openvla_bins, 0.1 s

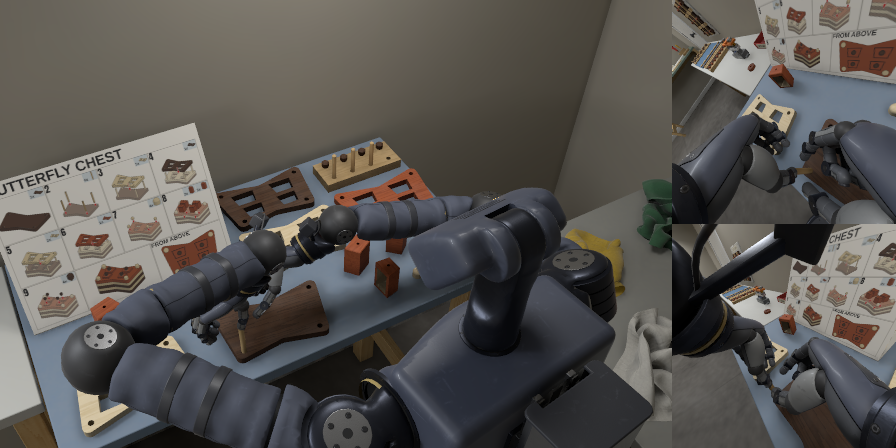R -159 152 1315, -33 94 -7, -91 -30 28, 12, tips 15 28 124, 15 66 126, 7 44 74, -10 40 66, -22 39 60. L -195 181 1303, 12 70 70, 99 -9 -8, 32, tips 14 -23 124, 21 -70 125, 4 -70 125, -12 -71 122, -27 -72 109. Base. Camera 1147, 1 -71 -71

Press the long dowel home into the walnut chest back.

128 128 128 128 128 128 33 128 128 128 128 128 128 128 128 128 128 128 128 128 128 128 128 128 128 128 128 128 81 128 128 128 128 128 128 128 128 128 128 128 128 128 128 128 128 128 128
